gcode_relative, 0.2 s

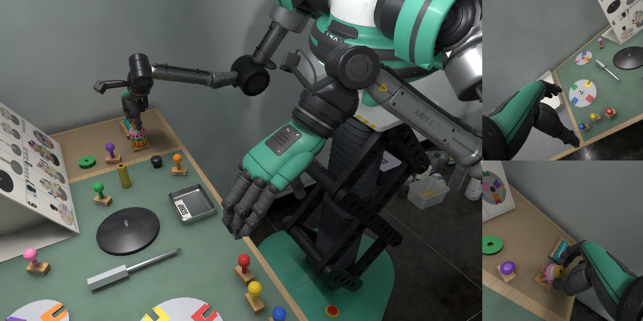R 508 -363 83, 1 2 -100, 8 -100 -2, 31, tips 16 23 125, 24 70 125, 6 70 126, -10 40 66, -22 39 59. L 448 288 268, 0 0 -100, -100 0 0, 96, tips 15 12 123, 21 -106 124, 4 -106 125, -12 -107 122, -28 -104 102. Base. Camera 648 613 640, -35 -71 -60, -89 46 -2

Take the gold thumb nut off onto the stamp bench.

T1 G91 G1 X0.8 Y-1.7 Z0.8 A-0.1 B0.2 C-24.3 S31.6
